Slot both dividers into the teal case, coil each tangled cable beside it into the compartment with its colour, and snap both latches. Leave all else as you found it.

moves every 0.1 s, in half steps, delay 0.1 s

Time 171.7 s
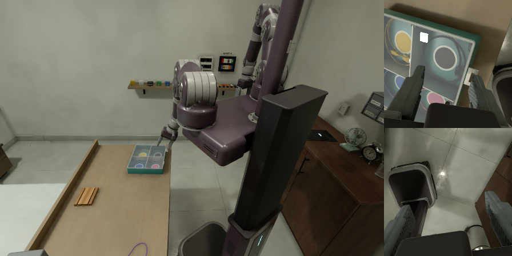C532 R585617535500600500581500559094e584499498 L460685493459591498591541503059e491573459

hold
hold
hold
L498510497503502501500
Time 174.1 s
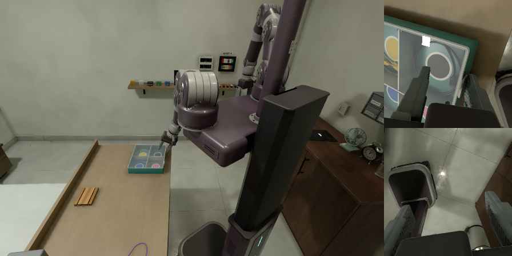C532 R585617534500600500581500559094e584500498 L459694494457590500590543502047e492585457

hold
hold
L501496490500500493519
L504474491
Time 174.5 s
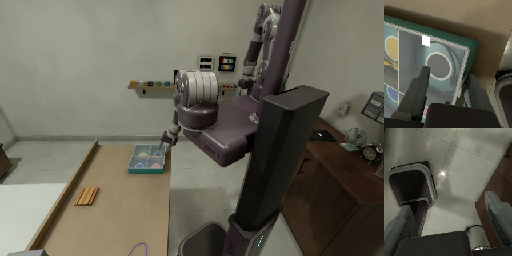C532 R585617534500600500581500559094e584500498 L459694494457590500590543502047e492585457

L507452492
L512440484500500496500
L521434465499500491500
L525430444499500487500
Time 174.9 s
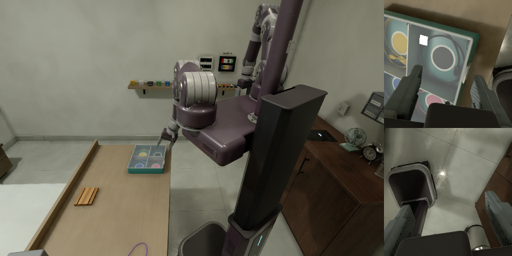C532 R584617535500600500580500559094e584500498 L460685493460592500592540502066e492572459

L525430432500500484500
L525430428500500484500
L525432428498502485500
L525438432498500485500
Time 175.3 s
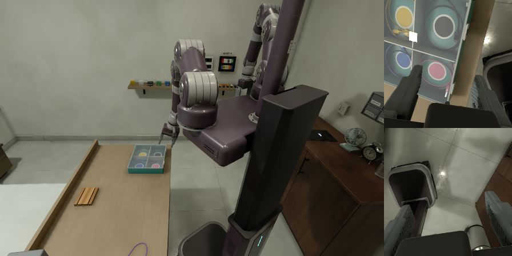C532 R585617535500600500581500559094e584499498 L466670480470595501595530502066e490550455

L520452447497500488500
L515466461497500490500
L507482477
hold
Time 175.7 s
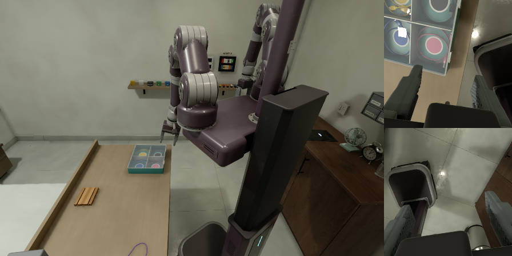C532 R585617534500600500581500559094e584500498 L471660469478598501598522501066e489537450

hold
hold
hold
hold
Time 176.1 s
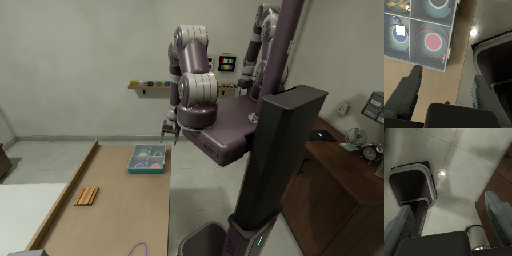C532 R585617535500600500581500559094e584500498 L471659468479598500598521501066e489536450

hold
hold
hold
hold
